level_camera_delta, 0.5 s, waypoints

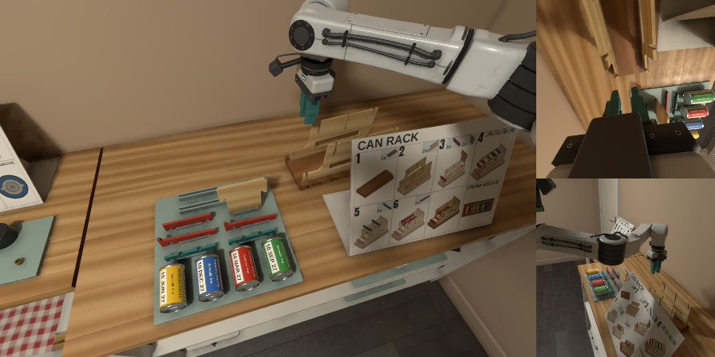R 102 388 511, 0 100 0, 31 0 -95, 22. Base. Camera 605, 0 79 62, 100 0 0

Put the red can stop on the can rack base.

R338507396500503501500 B500500500
